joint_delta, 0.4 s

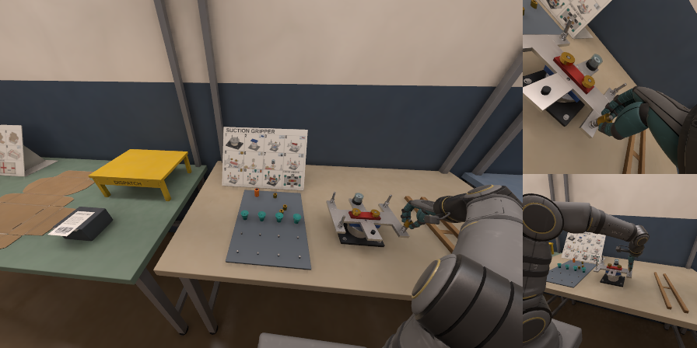R joints 31 8 -15 95 35 55 -62, 436 -255 126, 1 -2 -100, 100 3 1, 10, tips 11 29 104, 20 52 105, 5 52 106. Torso joints 400. Base. Camera 27 168 562, 82 9 -57, 11 -99 0

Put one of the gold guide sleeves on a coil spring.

R500502501510505489492501t500499500i500501500m500501500 B500500500
